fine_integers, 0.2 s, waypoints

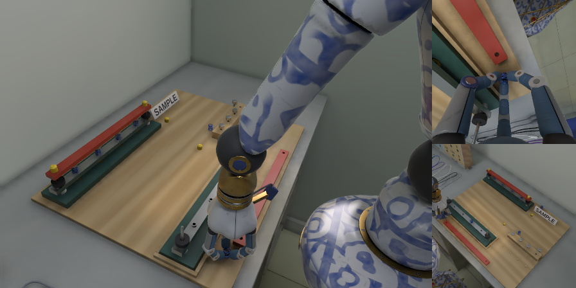R 354 142 32, 0 0 -100, -50 86 0, 13, tips 0 -14 147, 13 7 147, -12 7 147. Base. Camera 246 485 564, 32 -73 -61, -89 -44 6
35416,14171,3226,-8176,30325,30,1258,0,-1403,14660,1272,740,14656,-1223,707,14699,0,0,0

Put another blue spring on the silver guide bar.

35388,14161,3222,-8154,30397,62,0,0,-863,14391,537,309,14297,-471,287,14317,-1,-4,-1
